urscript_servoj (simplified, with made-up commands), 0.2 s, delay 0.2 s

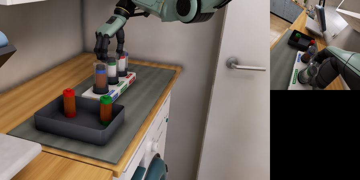R joints 14 45 51 37 -102 -95, 706 -33 153, 0 1 -100, 5 100 1, 48, tips 19 21 149, 31 89 150, 9 87 150, -14 52 68. Torso joints 825. Camera -35 692 474, 59 -70 -41, -75 -66 4
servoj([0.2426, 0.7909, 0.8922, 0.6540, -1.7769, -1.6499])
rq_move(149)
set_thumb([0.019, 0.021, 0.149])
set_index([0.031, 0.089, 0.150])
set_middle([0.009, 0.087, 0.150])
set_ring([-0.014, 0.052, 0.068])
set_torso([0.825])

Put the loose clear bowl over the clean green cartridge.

servoj([0.2478, 0.5746, 1.2895, 0.6036, -1.6061, -1.1279])
rq_move(182)
set_thumb([0.021, 0.045, 0.145])
set_index([0.030, 0.077, 0.148])
set_middle([0.008, 0.076, 0.147])
